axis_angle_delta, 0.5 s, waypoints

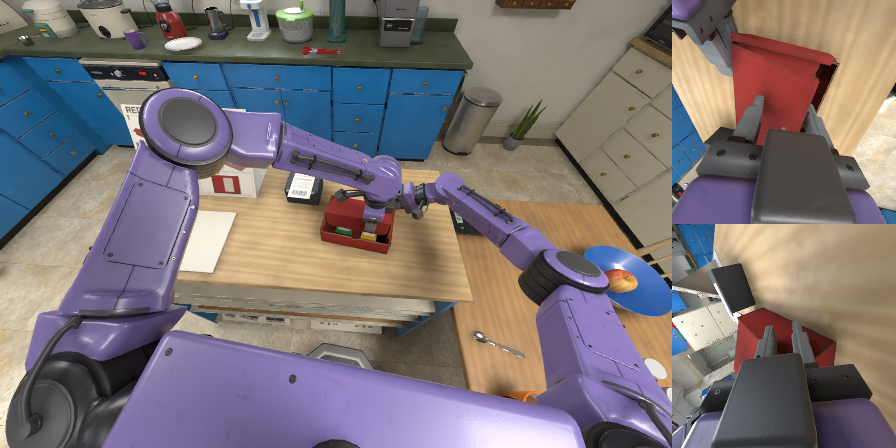R 629 -58 51, 4 82 -57, -3 -57 -82, 25. L 516 -25 118, 21 -1 -98, -98 5 -21, 56. Base. Head 10 56. Camera 119 12 655, 55 10 -83, 17 -98 0

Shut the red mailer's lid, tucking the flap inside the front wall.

right position: 0.0 0.0 -0.1; rotation: -0.38 0.74 -0.56 0.1; gripper: 2.5
left position: -0.7 0.0 -1.4; rotation: -0.01 -1.00 0.00 8.8; gripper: 5.5
base: 0.0 0.0 0.0
